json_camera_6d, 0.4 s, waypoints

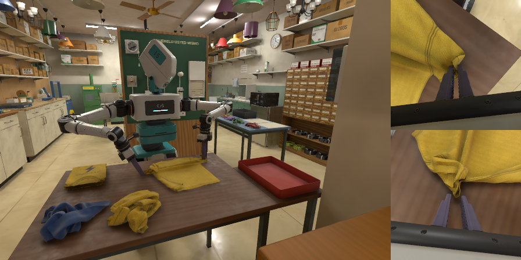R -299 234 1064, 38 83 41, 50 19 -85, 24. L 60 181 1286, -1 97 24, 50 -20 84, 10. Base. Camera 1306, 0 -97 -24
{"right": {"position": [-0.299, 0.234, 1.064], "rotation": [0.778, -0.529, 0.339, 0.497, 0.187, -0.847], "gripper": 0.024}, "left": {"position": [0.060, 0.181, 1.286], "rotation": [-0.865, -0.129, 0.485, 0.502, -0.203, 0.841], "gripper": 0.010}, "base": [0.000, 0.000, 0.000]}

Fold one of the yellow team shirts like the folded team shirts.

{"right": {"position": [-0.300, 0.231, 1.063], "rotation": [0.779, -0.527, 0.340, 0.496, 0.188, -0.848], "gripper": 0.043}, "left": {"position": [0.062, 0.178, 1.286], "rotation": [-0.864, -0.127, 0.487, 0.503, -0.205, 0.840], "gripper": 0.034}, "base": [0.000, 0.000, 0.000]}
